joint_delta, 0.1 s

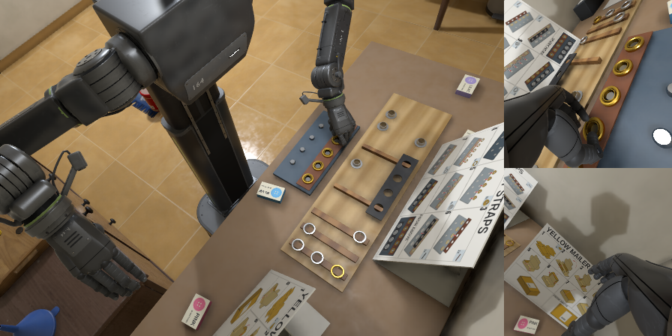R joints -67 67 95 135 89 -81 22, 329 -410 1195, 0 0 -100, 100 0 0, 81, tips 13 -10 103, 18 89 104, 3 90 105, -11 90 102, -24 88 86. L joints 11 66 -69 122 -3 -39 62, 316 210 808, 0 0 -100, -90 43 0, 9, tips 14 -23 91, 15 -54 92, 6 -36 62, -8 -34 55, -18 -33 50. Torso joints 819. Base. Camera 653 -321 1690, -46 28 -84, 72 67 -17

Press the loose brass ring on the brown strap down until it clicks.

L500500500500500500500498t501498499i500500500m500500500r500500500l500500500 B500500500
